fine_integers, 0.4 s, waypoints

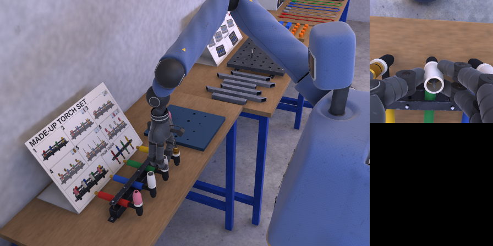R 567 121 87, -1 3 -100, -8 100 3, 14, tips 0 -19 176, 15 17 177, -15 17 177. Base. Camera -79 963 998, 45 -68 -58, -86 -52 -5
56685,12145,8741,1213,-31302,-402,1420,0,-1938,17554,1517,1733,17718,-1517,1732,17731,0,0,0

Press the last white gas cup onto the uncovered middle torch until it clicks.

56728,12113,8955,1207,-31287,-374,1723,0,-2153,17600,1517,2003,17780,-1517,1990,17784,4,1,0
